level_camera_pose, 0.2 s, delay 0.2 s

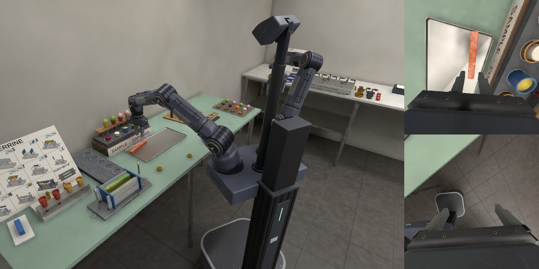R 502 573 1571, 0 100 0, 90 0 44, 110. L -365 791 1343, 0 100 0, -90 0 44, 30. Base. Camera 888, 2 50 86, 100 -3 0
R625643643500600500590500544110 L409698586500600500410500544030 B500500500

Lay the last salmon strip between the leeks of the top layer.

L407710583500600500410500543030
